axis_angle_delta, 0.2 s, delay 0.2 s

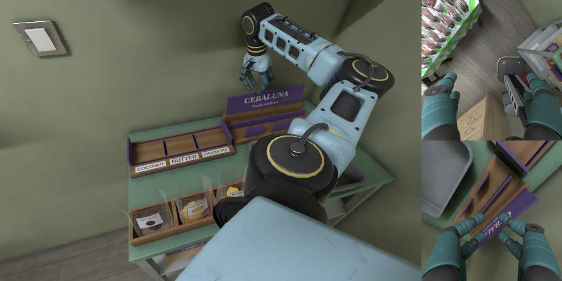R 238 -701 1064, -9 -19 -98, 99 -14 -7, 22, tips 18 -19 131, 19 19 131, -19 19 131, -19 -19 131. L 329 318 1221, 0 0 -100, 0 -100 0, 112, tips 19 66 131, 19 -66 131, -19 -66 131, -19 66 131. Base. Head -62 46. Camera 89 -72 1432, 33 -61 -72, -88 -47 0

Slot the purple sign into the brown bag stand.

right position: -0.6 -5.1 -0.5; rotation: -0.26 0.00 -0.97 20.1; gripper: 2.2; thumb: 0.0 0.0 0.0; index: 0.0 0.1 0.1; middle: 0.0 0.0 0.0; ring: 0.0 0.0 0.0
left position: 0.0 0.0 0.0
base: 0.0 0.0 0.0
